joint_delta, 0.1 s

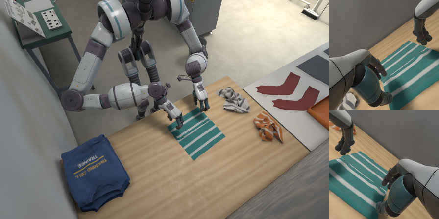R joints 63 54 -65 130 19 -72 64, 602 -136 891, 14 2 -99, 98 16 15, 50, tips 21 23 153, 30 93 155, 6 93 155. L joints 37 26 -35 130 5 -88 38, 595 65 891, 15 -1 -99, -98 11 -15, 50, tips 21 -23 154, 30 -93 155, 6 -93 154. Torso joints 490. Base. Camera 1095 -546 1971, -46 31 -83, 57 82 0

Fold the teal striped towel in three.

R481505495513480499510500t500500500i500501500m500500500 L480505494511487504506501t500500500i500500500m500500500 B500500500
